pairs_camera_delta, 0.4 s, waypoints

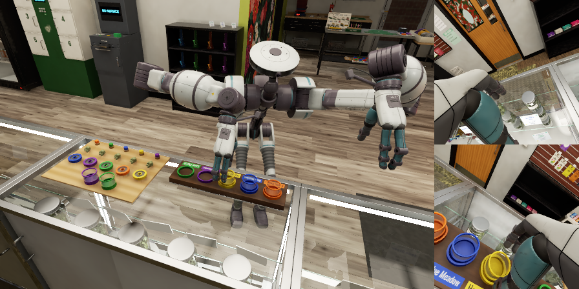R 30 94 943, -2 84 55, -33 51 -80, 68, tips 21 12 154, 30 100 155, 5 101 155. L 460 12 762, -2 84 54, -1 -54 84, 119, tips 21 14 152, 30 -130 154, 6 -130 154. Base. Camera 678, 2 -84 -54

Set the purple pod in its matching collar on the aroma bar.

R: position x=-154 y=-16 z=+0 rotation rx=+0.0 ry=+0.0 rz=-0.1 grip=+16 thumb thumb_x=+0 thumb_y=-7 thumb_z=+0 index index_x=+0 index_y=+9 index_z=+0 middle middle_x=+0 middle_y=+9 middle_z=+0 | L: position x=-1 y=+0 z=+0 | base forward=+0 left=+0 turn_left=+0.0
